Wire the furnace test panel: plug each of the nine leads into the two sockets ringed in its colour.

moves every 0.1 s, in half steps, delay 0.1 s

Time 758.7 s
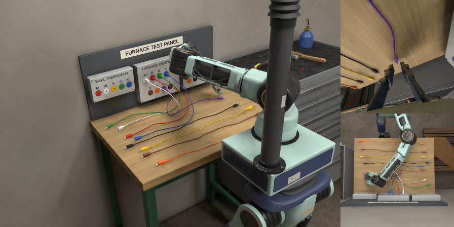C529 R550685635555582514474500597024e506608538

R500534500
R500526500
hold
hold
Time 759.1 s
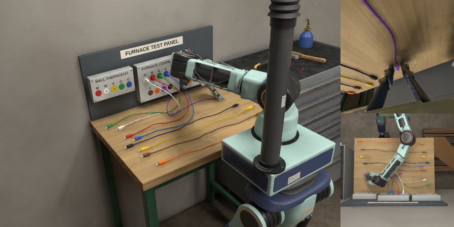C529 R550690635555582515474500597024e506611539

R501506498500500500476
hold
hold
hold
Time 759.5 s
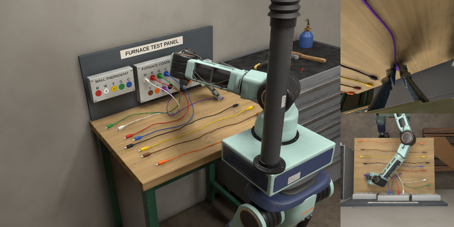C529 R550690635556582515474500597011e506611539

hold
hold
R500500500500498500500
R501482498500496500500
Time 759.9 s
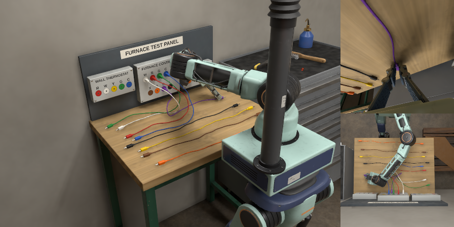C529 R550690635555582515473500596011e506611538

R501460498500490500500e489476487
R502454501500478500500e483466474
R500460504500468500500
R500466504500464500500
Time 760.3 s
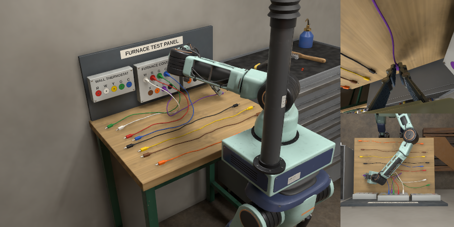C529 R550682635552582524459500591011e502604533

R499468506500462500500
R499470506500464500500
R499470509500462500500
R498472508500462500500
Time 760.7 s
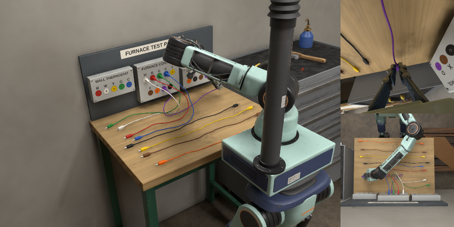C529 R550675637543582538435500576011e502591528

R499474509500462500500
R500476512498464499500
R501476514500464500500
R500476516500462500500
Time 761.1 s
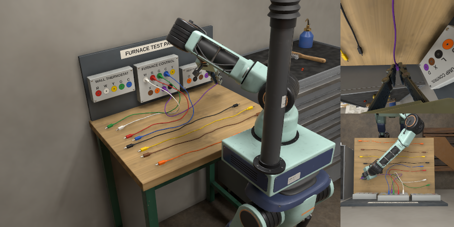C529 R550669639531582548416500554011e509575527

R502478515500462500500
R502480515499464502500
R501480517499464502500
R502480520500462500500
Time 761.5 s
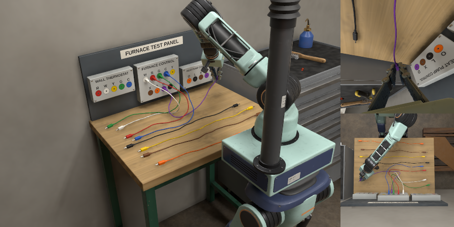C529 R551665643517582555404500529011e524560531

R502484520500462500500
R503488523499462502500
R502492524499460502500
R501500526500462500500e595484536
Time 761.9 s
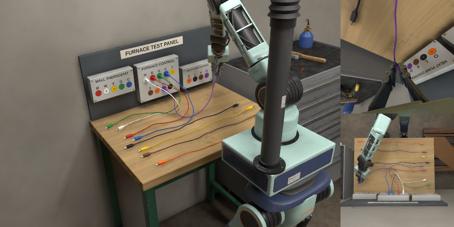C529 R551662647500582557400500500011e545551538

R499508525502462501500e591496538
R497518521501462503500
R499524518499460502500
R499526518500460500500
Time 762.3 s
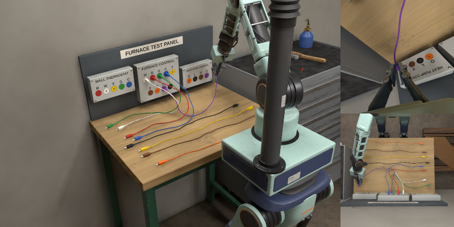C529 R551666652484582555404500472011e564552546

R496530514500462500500
R496530511502470501500
R497528510502478501500
R499518506
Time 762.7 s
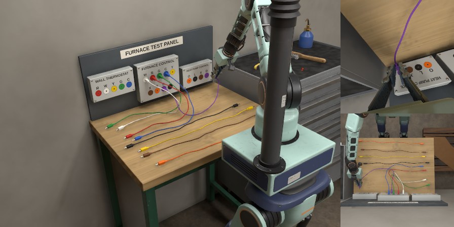C529 R550672655472582550413500450011e576559552

R499506502499496502500
hold
hold
hold
